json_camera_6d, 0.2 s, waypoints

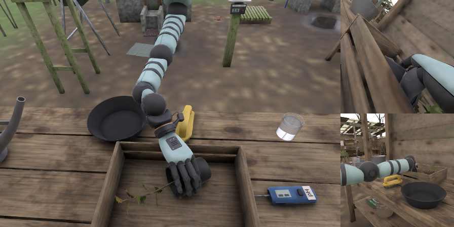R 45 190 609, 11 93 35, 53 25 -81, 96, tips 15 -13 123, 25 98 126, 5 106 125, -16 107 121, -40 103 103. Base. Camera 624, -4 -70 -72
{"arm": {"position": [0.045, 0.190, 0.609], "rotation": [0.842, -0.276, 0.462, 0.527, 0.245, -0.814], "gripper": 0.096, "thumb": [0.015, -0.013, 0.123], "index": [0.025, 0.098, 0.126], "middle": [0.005, 0.106, 0.125], "ring": [-0.016, 0.107, 0.121], "little": [-0.040, 0.103, 0.103]}, "base": [0.000, 0.000, 0.000]}

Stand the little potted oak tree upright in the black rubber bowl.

{"arm": {"position": [0.045, 0.190, 0.610], "rotation": [0.842, -0.277, 0.462, 0.527, 0.246, -0.813], "gripper": 0.089, "thumb": [0.015, -0.003, 0.124], "index": [0.025, 0.104, 0.125], "middle": [0.005, 0.096, 0.125], "ring": [-0.015, 0.096, 0.121], "little": [-0.038, 0.094, 0.107]}, "base": [0.000, 0.000, 0.000]}
